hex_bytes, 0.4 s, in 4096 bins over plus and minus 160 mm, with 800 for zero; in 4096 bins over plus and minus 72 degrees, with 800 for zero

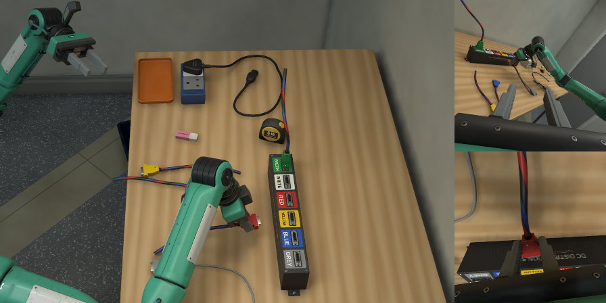R 78 1352 971, 40 91 6, -19 2 98, 27. L -304 1163 1294, 68 13 -72, -65 -37 -67, 44. Camera 1429, 2 75 66, 100 -2 0

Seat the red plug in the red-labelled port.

6AF9985217D5765663FF38066B48397807B0780998
